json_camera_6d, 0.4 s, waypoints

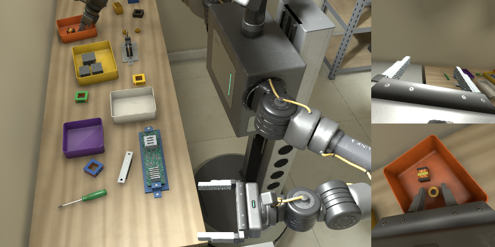R -510 -462 1756, -58 51 63, 3 -76 65, 40. L 39 189 787, -100 3 8, 4 -75 66, 110. Base. Camera 1049, -1 -65 -76
{"right": {"position": [-0.510, -0.462, 1.756], "rotation": [-0.813, -0.399, -0.423, 0.034, -0.759, 0.650], "gripper": 0.040}, "left": {"position": [0.039, 0.189, 0.787], "rotation": [-0.080, -0.660, -0.747, 0.036, -0.751, 0.659], "gripper": 0.110}, "base": [0.000, 0.000, 0.000]}

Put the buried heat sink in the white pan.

{"right": {"position": [-0.506, -0.491, 1.703], "rotation": [-0.814, -0.372, -0.446, -0.009, -0.759, 0.651], "gripper": 0.040}, "left": {"position": [0.039, 0.189, 0.787], "rotation": [-0.080, -0.660, -0.747, 0.036, -0.751, 0.659], "gripper": 0.110}, "base": [0.000, 0.000, 0.000]}
